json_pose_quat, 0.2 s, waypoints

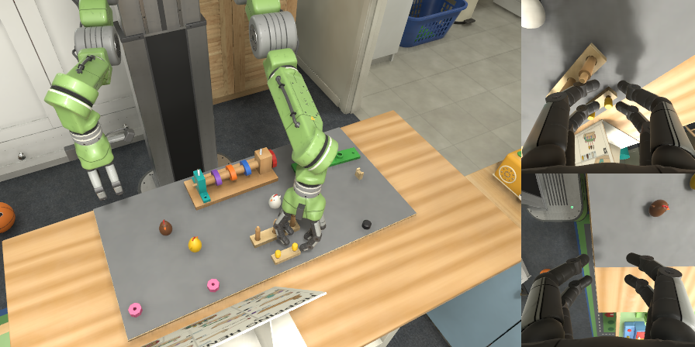R 424 -296 130, 0 0 -100, 100 2 0, 53, tips 18 -34 147, 18 34 147, -18 34 146, -18 -34 146. L 701 69 45, 14 -14 -98, 70 71 0, 25, tips 18 21 147, 18 -20 147, -18 -20 146, -18 20 147. Base. Camera 1131 -249 869, -59 30 -75, 43 90 2
{"right": {"position": [0.424, -0.296, 0.130], "rotation": [0.002, -0.700, -0.714, -0.001], "gripper": 0.053, "thumb": [0.018, -0.034, 0.147], "index": [0.018, 0.034, 0.147], "middle": [-0.018, 0.034, 0.146], "ring": [-0.018, -0.034, 0.146]}, "left": {"position": [0.701, 0.069, 0.045], "rotation": [0.093, 0.378, 0.920, -0.038], "gripper": 0.025, "thumb": [0.018, 0.021, 0.147], "index": [0.018, -0.020, 0.147], "middle": [-0.018, -0.020, 0.146], "ring": [-0.018, 0.020, 0.147]}, "base": [0.000, 0.000, 0.000]}

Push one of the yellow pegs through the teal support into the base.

{"right": {"thumb": [0.018, -0.035, 0.147], "index": [0.018, 0.035, 0.147], "middle": [-0.018, 0.033, 0.146]}, "left": {"position": [0.701, 0.069, 0.040], "rotation": [0.096, 0.376, 0.921, -0.038], "middle": [-0.018, -0.021, 0.147]}}
